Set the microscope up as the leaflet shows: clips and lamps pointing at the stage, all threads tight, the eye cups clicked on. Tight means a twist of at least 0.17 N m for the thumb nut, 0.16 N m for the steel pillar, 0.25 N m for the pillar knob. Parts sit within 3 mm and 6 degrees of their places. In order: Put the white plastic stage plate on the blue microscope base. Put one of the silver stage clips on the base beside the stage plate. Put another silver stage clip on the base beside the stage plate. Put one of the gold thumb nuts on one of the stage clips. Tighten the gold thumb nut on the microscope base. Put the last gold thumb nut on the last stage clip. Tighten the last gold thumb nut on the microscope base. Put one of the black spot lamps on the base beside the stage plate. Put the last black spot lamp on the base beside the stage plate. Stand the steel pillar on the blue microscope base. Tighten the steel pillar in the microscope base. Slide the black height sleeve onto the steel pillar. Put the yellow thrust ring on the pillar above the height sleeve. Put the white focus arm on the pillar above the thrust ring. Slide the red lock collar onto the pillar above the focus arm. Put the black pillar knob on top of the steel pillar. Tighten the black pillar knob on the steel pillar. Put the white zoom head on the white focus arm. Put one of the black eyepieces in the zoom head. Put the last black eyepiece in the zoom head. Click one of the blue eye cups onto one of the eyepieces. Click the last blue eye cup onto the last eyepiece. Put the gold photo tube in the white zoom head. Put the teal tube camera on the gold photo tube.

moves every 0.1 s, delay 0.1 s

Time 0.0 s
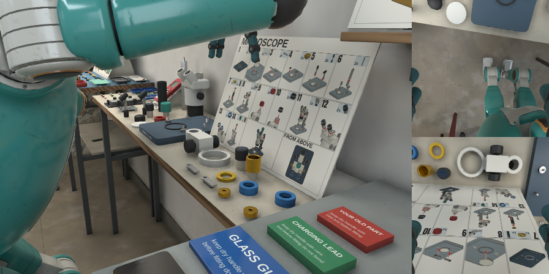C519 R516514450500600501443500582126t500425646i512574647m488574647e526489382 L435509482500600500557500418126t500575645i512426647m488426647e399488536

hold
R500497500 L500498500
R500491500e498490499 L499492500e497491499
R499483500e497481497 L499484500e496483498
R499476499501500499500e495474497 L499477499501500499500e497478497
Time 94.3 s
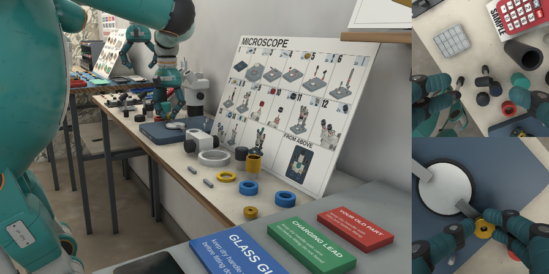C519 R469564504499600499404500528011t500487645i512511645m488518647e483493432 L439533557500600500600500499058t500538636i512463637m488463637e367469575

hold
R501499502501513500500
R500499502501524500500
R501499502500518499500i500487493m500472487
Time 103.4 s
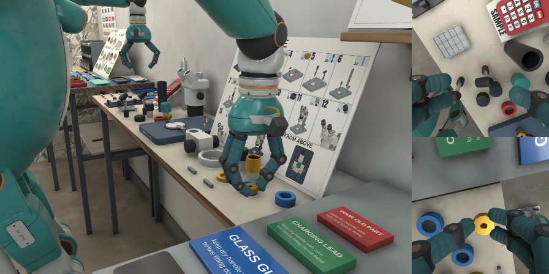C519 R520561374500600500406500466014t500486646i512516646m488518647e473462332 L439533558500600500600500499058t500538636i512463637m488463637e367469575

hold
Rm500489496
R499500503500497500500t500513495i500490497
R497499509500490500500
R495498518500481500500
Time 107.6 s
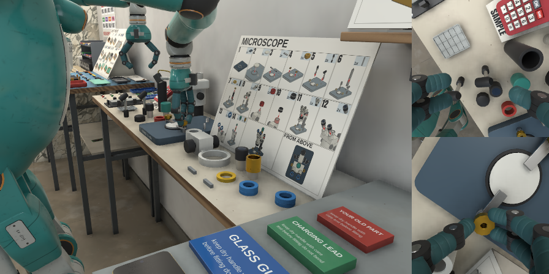C519 R482562479502600502532497595014t500486646i512516646m488517646e495485406 L439533558500600500600500499058t500538636i512463637m488463637e367469575

R500503500
R500502500
hold
hold
R499501500500523500500t500518491i500486494m500485494
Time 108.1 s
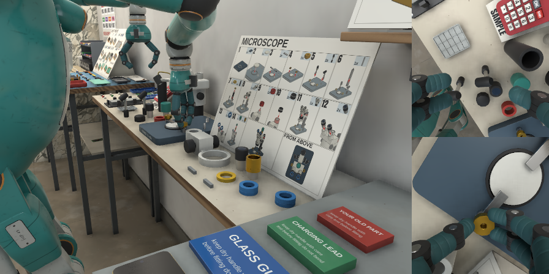C519 R482563479502600502532497595014t500486646i512516646m488517646e495485406 L439533558500600500600500499058t500538636i512463637m488463637e367469575

R499501500500546499500t500520490i500484493m500484494
R499501501500554499500t500520490m500483494
R499500501500555500500
R500500501500555500500
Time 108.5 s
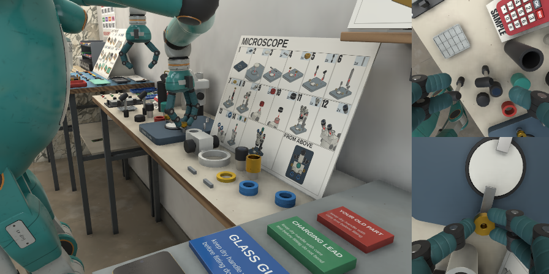C519 R482563479503600501576497565013t500486645i512516646m488517646e495488406 L439533558500600500600500499058t500538636i512463637m488463637e367469575

R500501501500554499500
R500501501500554499500
R501501501500554500500
R501501500500555500500
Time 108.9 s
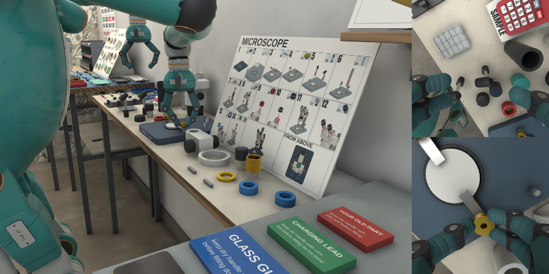C519 R482563480503600499599497487013t500486645i512516646m488517646e493492407 L439533558500600500600500499058t500538636i512463637m488463637e367469575

R501501500500554500500
R501501500499554500500
R501501500499554500500
R501501499500555499500
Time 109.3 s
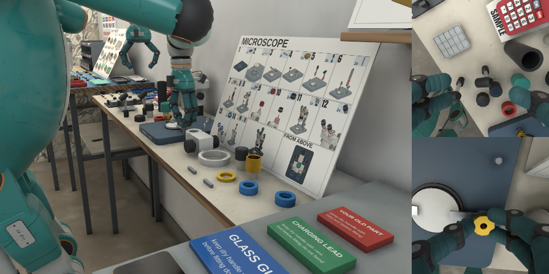C519 R482563480500600497557497418013t500486645i512515646m488516646e492496408 L439533558500600500600500499058t500538636i512463637m488463637e367469575

R501501499500555499500
R501501498500555500500
R501501498500555500500
R500501498499554500500
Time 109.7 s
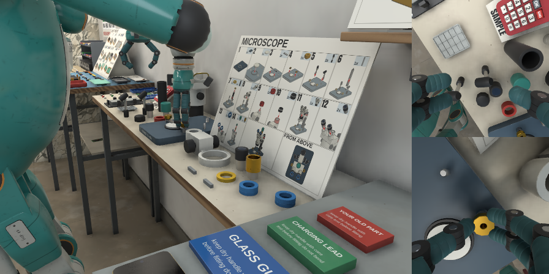C519 R483563480498600498477498403013t500486645i512515646m488516646e491500407 L439533558500600500600500499058t500538636i512463637m488463637e367469575

R500501498499554500500
R500501498500554499500
R499501498500554499500
R499501498500554500500e491517495
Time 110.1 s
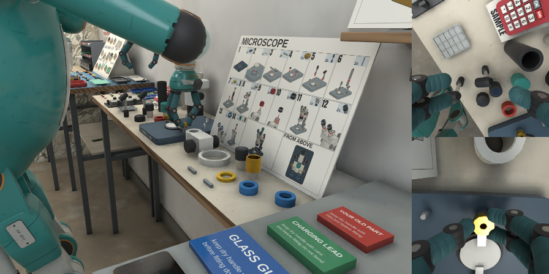C519 R484563480497600500413497451013t500486645i512515646m488516646e489505404 L439533558500600500600500499058t500538636i512463637m488463637e367469575

R499501498500554500500
R498501498500554500500
R498501498500554500500
R498501498500554500500
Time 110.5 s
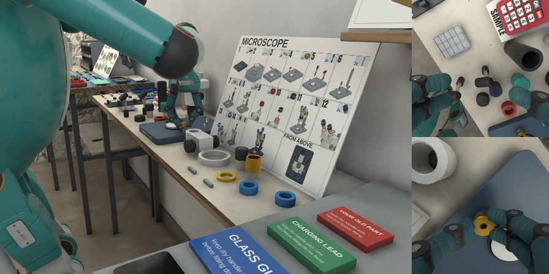C519 R484563479498600503405497531013t500486645i512515646m488516646e485512403 L439533558500600500600500499058t500538636i512463637m488463637e367469575

R498501499499550500500t500516494i500489496m500488496
R498500500498532499500t500505498i500496499m500496499
R499499500497507499500t500499500i500501500m500501500
R500499501498477500500t500498500i500502500m500502500
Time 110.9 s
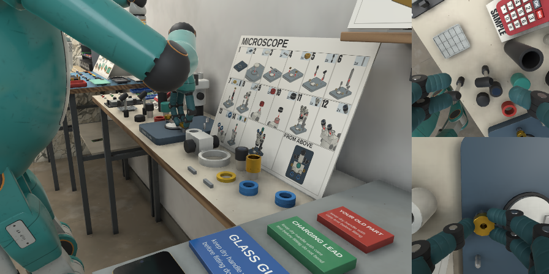C519 R483563479500600502446498584014t500485646i512515646m488517647e481517403 L439533558500600500600500499058t500538636i512463637m488463637e367469575

R500499501499454500500t500497500i500503500m500503500
R500499501500445500500t500496500i500504500m500504500
R501500501500444500500t500491499i500507500m500507499
R501500502500444501500t500491499i500505500m500505500
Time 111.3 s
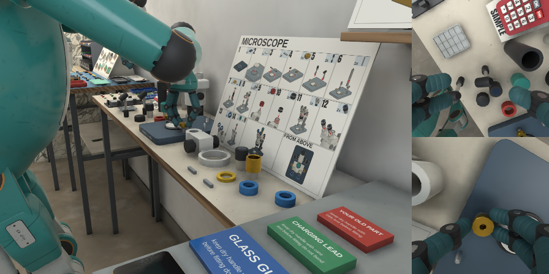C519 R483563479500600500409500542021t500481646i512519646m488520647e485512404 L439533558500600500600500499058t500538636i512463637m488463637e367469575

R501500502500443501500t500495499m500502500
R500499502500444501500t500499500
R499499501500444501500
R499500501501444500500
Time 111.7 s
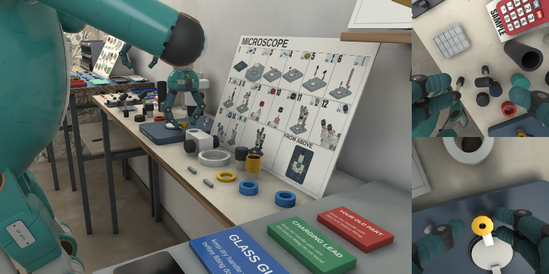C519 R484563480500600500409500459033t500474645i512523646m488524646e489505405 L439533558500600500600500499058t500538636i512463637m488463637e367469575

R499500501501443500500e504491501
R499500501500444501500
R499500500500444501500
R499500500500443500500
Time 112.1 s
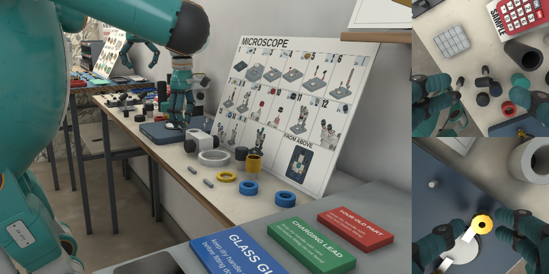C519 R483563480500600500472500404032t500475645i512524646m488524646e491500405 L439533558500600500600500499058t500538636i512463637m488463637e367469575

R498500500500443500500
R498500500500444501500
R499500499500444501500
R500500498500444500500
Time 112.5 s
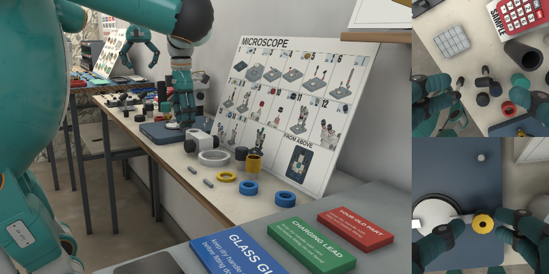C519 R482563480500600500555500416032t500475645i512524646m488524646e493495406 L439533558500600500600500499058t500538636i512463637m488463637e367469575

R499500499500443501500
R499499499500443501500
R500500499500444501500
R500500498500443500500
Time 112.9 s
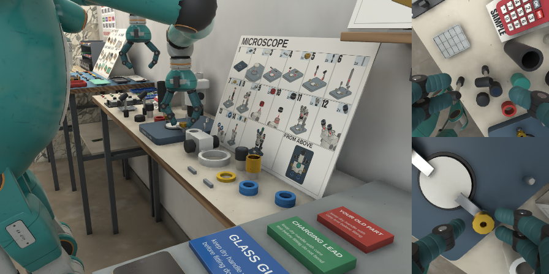C519 R482563479500600500599500487032t500475645i512524646m488524646e494490407 L439533558500600500600500499058t500538636i512463637m488463637e367469575

R501500498500444500500
R501500498500444501500
R501500500500447501500
R501500500500467500500
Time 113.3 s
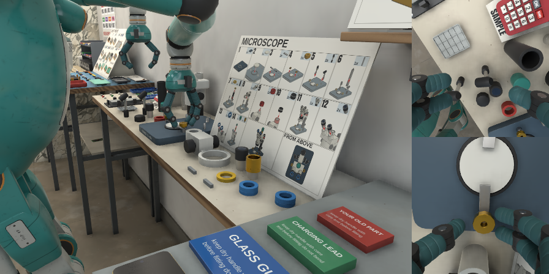C519 R482563479500600500575500566032t500475645i512524646m488524646e495486407 L439533558500600500600500499058t500538636i512463637m488463637e367469575

R500500500500489500500t500503500i500497500m500496500
Rt500504500i500496500m500495500
Rt500504500
Rt500504500i500496500m500495500
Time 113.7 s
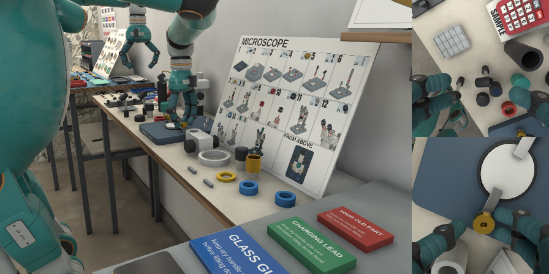C519 R482563479501600500552500586028t500477645i512522646m488521646e495485407 L439533558500600500600500499058t500538636i512463637m488463637e367469575

Rt500504500i500496500m500495500
Rt500504500m500499500
Rt500504500i500501500m500501499
Rt500504500m500501499
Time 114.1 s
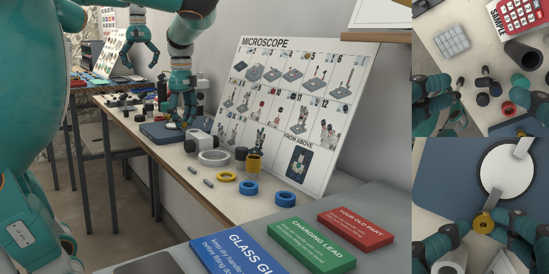C519 R483563479501600500552500585020t500482645i512519646m488518647e495485407 L439533558500600500600500499058t500538636i512463637m488463637e367469575

R499500500500504500500t500499500i500499500m500499500
R499500500500524500500t500506497i500492498m500492498
R499500501500545500500t500514494i500486496m500485496
R500500501500554500500t500520491i500484494m500482493
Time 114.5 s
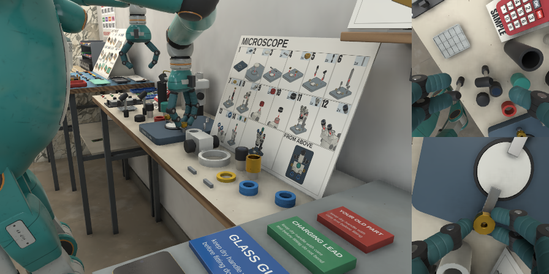C519 R482563479500600500565500576019t500483645i512519646m488519647e495486407 L439533558500600500600500499058t500538636i512463637m488463637e367469575

R500500501500557499500t500517492
R500500501500557499500t500518492i500485495m500484494
R500500501500556500500
R501500500500556500500
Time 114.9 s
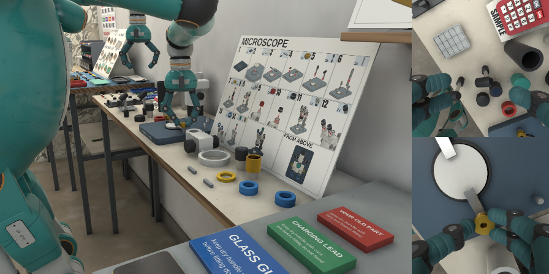C519 R482563480500600500600500502013t500486644i512516646m488517646e494489407 L439533558500600500600500499058t500538636i512463637m488463637e367469575

R501500500500557499500i500485494e497513498
R501500500500557499500
R501500500500556500500
R501500500499556500500
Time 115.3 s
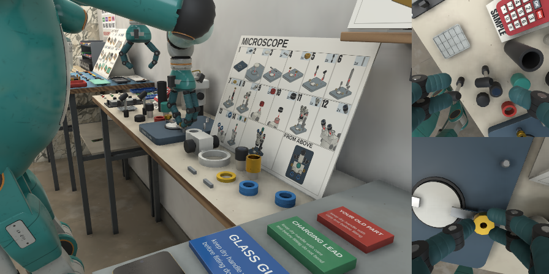C519 R482563480500600500567500425013t500486644i512515646m488516646e493494406 L439533558500600500600500499058t500538636i512463637m488463637e367469575

R501500499499557500500
R501500499500557499500
R500500499500556499500
R500500499500557500500
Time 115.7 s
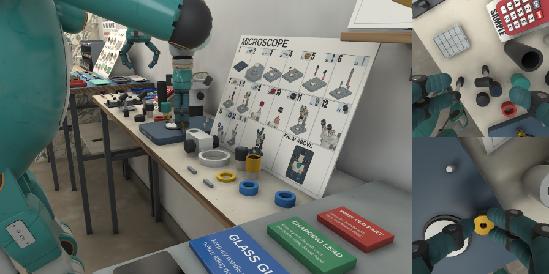C519 R483563480500600500487500401013t500486644i512515646m488516646e491499405 L439533558500600500600500499058t500538636i512463637m488463637e367469575

R500500498499556500500
R500500498499556500500
R500500498500557500500
R499500498500557500500e491517498
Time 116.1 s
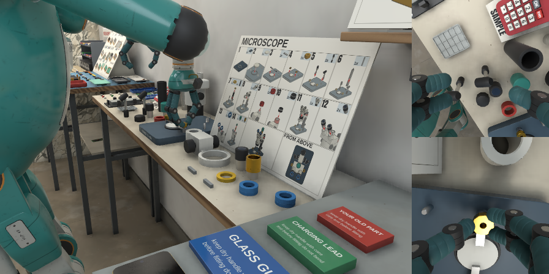C519 R484563480500600500416500446013t500486644i512515646m488516646e489504405 L439533558500600500600500499058t500538636i512463637m488463637e367469575

R499500498500556500500
R499500498499556500500
R498500498499556499500
R498500499500556499500
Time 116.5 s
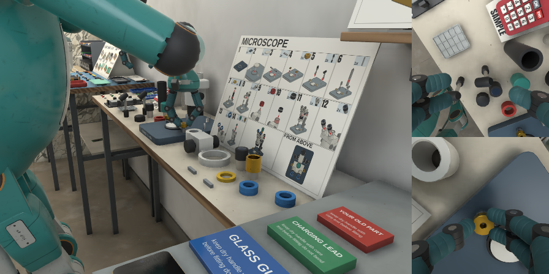C519 R484563479500600500404499528013t500486644i512515646m488516646e486511404 L439533558500600500600500499058t500538636i512463637m488463637e367469575

R498501499500553500500
R499500499500533500500
R499500499500511500500
hold
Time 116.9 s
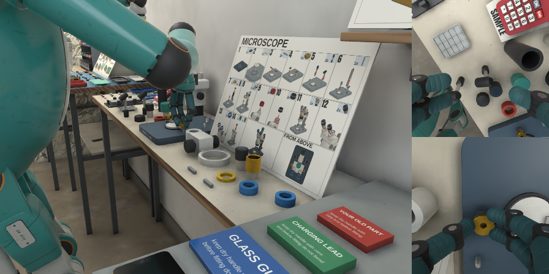C519 R483563479500600500446500584013t500486644i512515646m488516646e482516404 L439533558500600500600500499058t500538636i512463637m488463637e367469575

hold
Rt500509496i500493497m500492497
Rt500499500i500499500m500499500
Rt500498500i500501500m500501500
Rt500497500i500502500m500502500
Rt500497500i500504500m500503500
Rt500493500i500507500m500506500
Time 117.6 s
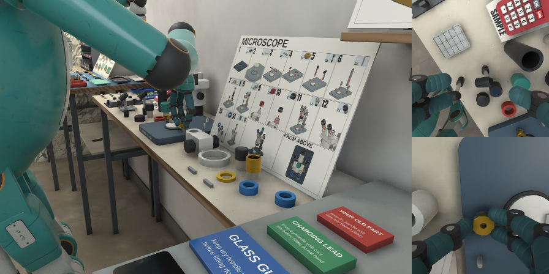C519 R483563479500600501447500585018t500483645i512517646m488519647e482516404 L439533558500600500600500499058t500538636i512463637m488463637e367469575

R500500500500500500500i500507500m500507500
Rt500495501i500504500
Rt500497501m500501500
hold
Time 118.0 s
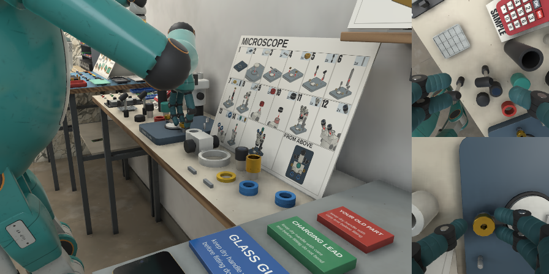C519 R483563479500600500447500585030t500477645i512524646m488525647e482516404 L439533558500600500600500499058t500538636i512463637m488463637e367469575

R500500501500487500500
R501500501500464500500
R502500501500449500500
R501500501500445501500
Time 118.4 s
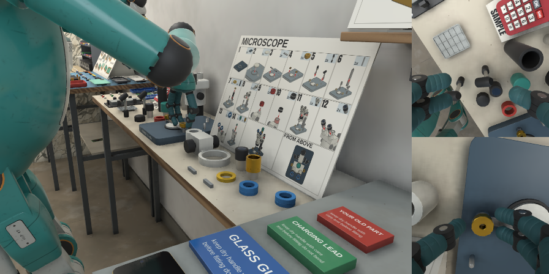C519 R483563479500600500427500568032t500475646i512524646m488524647e483514404 L439533558500600500600500499058t500538636i512463637m488463637e367469575

R500500501500444501500
R500500501500444500500
R500500502500444501500
R500499502500444501500e505489502
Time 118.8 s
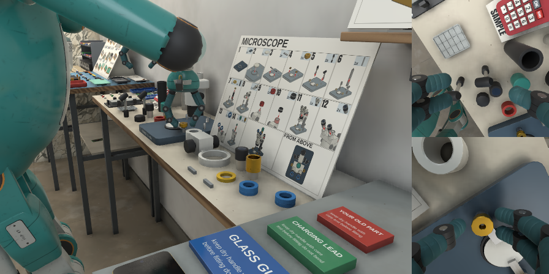C519 R483563479500600500400500490032t500475646i512524646m488524647e488507404 L439533558500600500600500499058t500538636i512463637m488463637e367469575

R500499501500444500500
R499500501500444500500
R499500501500444501500
R498500501500443501500
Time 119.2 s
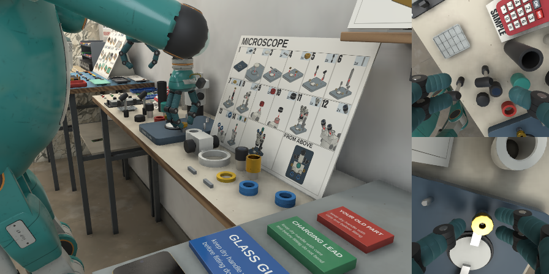C519 R483563480501600500443500418032t500475646i512524646m488524647e490501405 L439533558500600500600500499058t500538636i512463637m488463637e367469575

R499500500501443501500
R499500500500444501500
R498500499500444500500
R498499499500444500500
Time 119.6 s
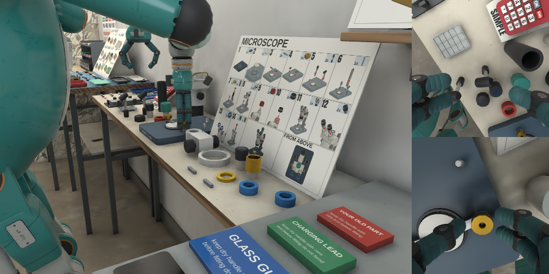C519 R483563480500600500525500403032t500475646i512524646m488524647e492496406 L439533558500600500600500499058t500538636i512463637m488463637e367469575

R499500499500443501500
R500500499500444501500
R500500499500444501500
R499500499500444501500
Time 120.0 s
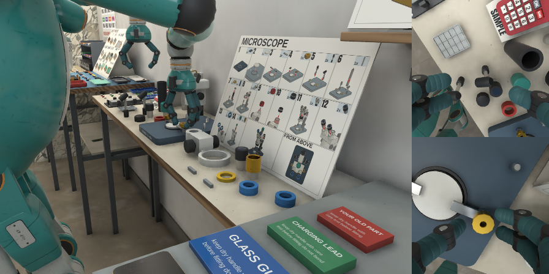C519 R482563480500600500590499456032t500475646i512524646m488524647e493491407 L439533558500600500600500499058t500538636i512463637m488463637e367469575

R500500498500443500500
R501499499501443500500
R501500498500444501500
R501500499500444501500
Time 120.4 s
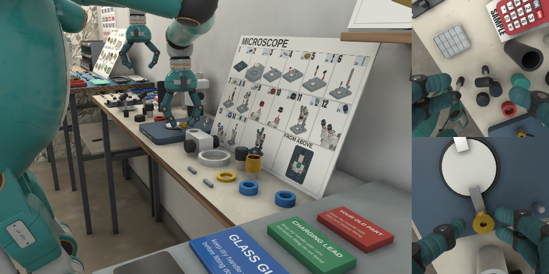C519 R482563479501600500592499540032t500475646i512524646m488524647e495487407 L439533558500600500600500499058t500538636i512463637m488463637e367469575

R501500499500457500500
R500500500500479500500
Rt500505500i500495500m500495500
hold
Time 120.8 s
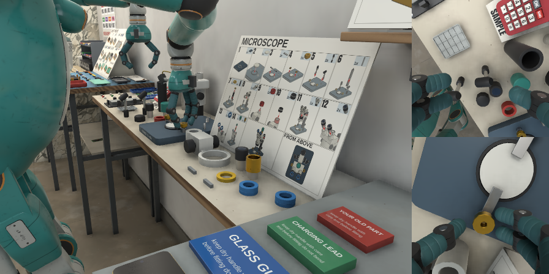C519 R482563479501600500552499585032t500475646i512524646m488524647e495485407 L439533558500600500600500499058t500538636i512463637m488463637e367469575

Rt500505500m500495500
Rt500505500i500495500m500495500
Rt500505500i500500501m500495500
Rt500505500i500501500m500495500
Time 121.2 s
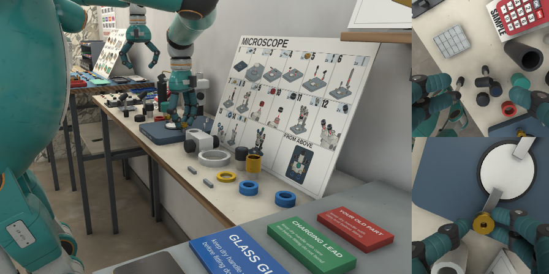C519 R482563479500600500552500585021t500481646i512520647m488519647e495485407 L439533558500600500600500499058t500538636i512463637m488463637e367469575

Rt500503500m500499500
Rt500507497i500492498m500494498
Rt500513494i500487496m500488495
Rt500509496i500491498m500491497
R500500500500513500500t500510495i500491497m500490496
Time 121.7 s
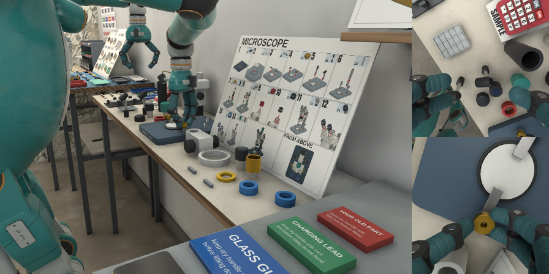C519 R482563479500600500552500585016t500485645i512518647m488517647e495485407 L439533558500600500600500499058t500538636i512463637m488463637e367469575

R499500500500536500500t500512495i500489497m500489496
R499500501500551500500t500514494i500488496m500488496
R499500501500555500500t500515493i500487495m500487495
R499500501500557499500t500517492i500486494m500485494
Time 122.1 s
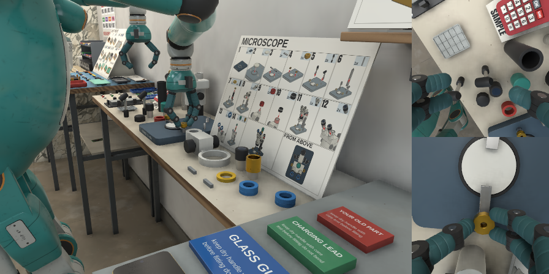C519 R482563479500600500585500553015t500485645i512518647m488516646e495487407 L439533558500600500600500499058t500538636i512463637m488463637e367469575

R500499501500557499500t500519491i500484494m500484494
R500499501500557500500
R500500501500556500500
R501500501500556500500e497513499
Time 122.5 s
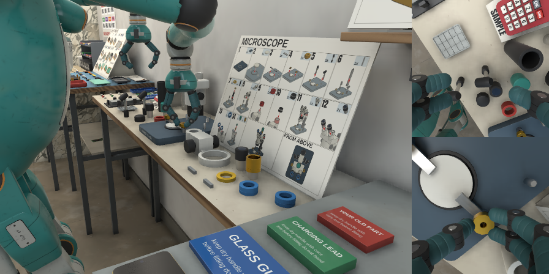C519 R482563480500600500595500470014t500485645i512517646m488516646e494491407 L439533558500600500600500499058t500538636i512463637m488463637e367469575

R501499501500556500500
R501499500500556500500
R501500500500556499500
R501500500499557499500
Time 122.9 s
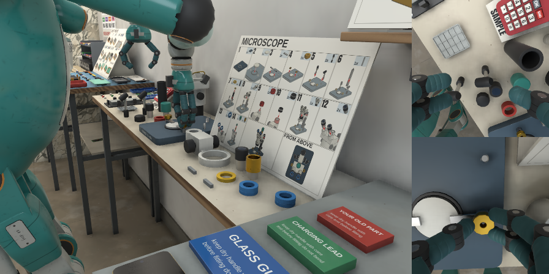C519 R483563480500600500540500408014t500485645i512517646m488515646e492496406 L439533558500600500600500499058t500538636i512463637m488463637e367469575

R501499499500557500500
R501500499500556500500
R501500498500557500500
R501500498500557499500
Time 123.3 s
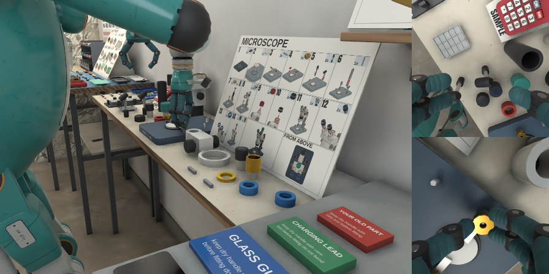C519 R483564480500600500456500410014t500485645i512517646m488515646e491500405 L439533558500600500600500499058t500538636i512463637m488463637e367469575

R500500498499556499500
R500500498499556500500e492516498
R500500498500557500500
R499500498500556499500
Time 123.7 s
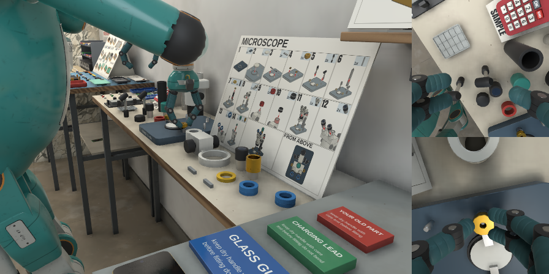C519 R484564480500600500403500475014t500485645i512516646m488515646e488506404 L439533558500600500600500499058t500538636i512463637m488463637e367469575

R499500498500556499500
R499500498500557500500
R498500498500556500500
R498500498500544500500
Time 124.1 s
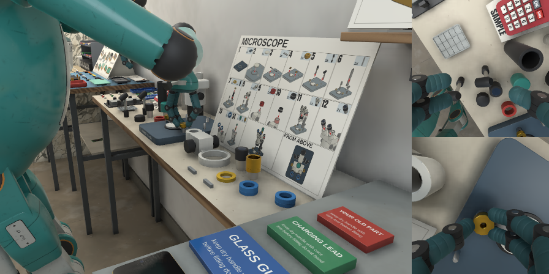C519 R484564479500600501418500558014t500485645i512516646m488516646e484513404 L439533558500600500600500499058t500538636i512463637m488463637e367469575

R499500499499521500500
hold
hold
Rt500515493i500489496m500488495
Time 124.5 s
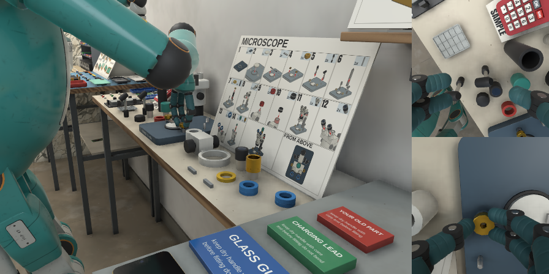C519 R483564479500600500447500585014t500485645i512516646m488516646e482516404 L439533558500600500600500499058t500538636i512463637m488463637e367469575

Rt500505498i500496499m500496499
Rt500499500i500501500m500501500
Rt500498500i500502500m500502500
Rt500497500i500503500m500503500
Rt500496500i500504500m500504500
Rt500492500i500506500m500506500
Ri500504500m500506500
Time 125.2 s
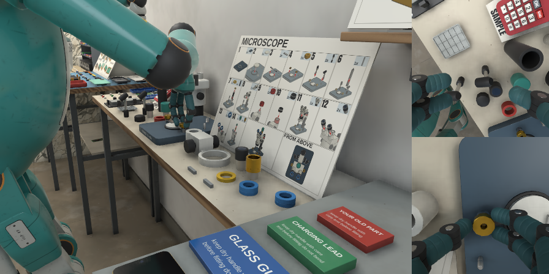C519 R483564479500600500447500585021t500482645i512520647m488520647e482516404 L439533558500600500600500499058t500538636i512463637m488463637e367469575

Rm500503500
hold
R500500500501496500500
R500500501501476500500
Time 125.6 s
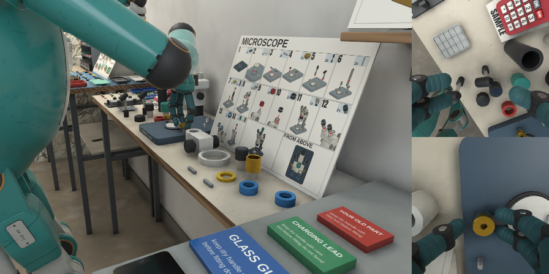C519 R483564479500600500447500585032t500475645i512524647m488525647e482516404 L439533558500600500600500499058t500538636i512463637m488463637e367469575

R501500501500455500500
R501499501500446500500
R501500501500444501500
R501500501500444501500
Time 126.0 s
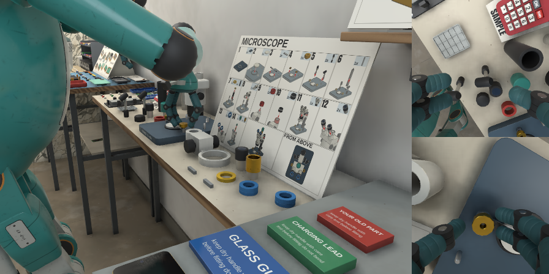C519 R483563479500600500410500543032t500475645i512524647m488525647e485511404 L439533558500600500600500499058t500538636i512463637m488463637e367469575

R500500502500444501500
R499500502500443500500
R499500501500444500500
R499499501500444501500
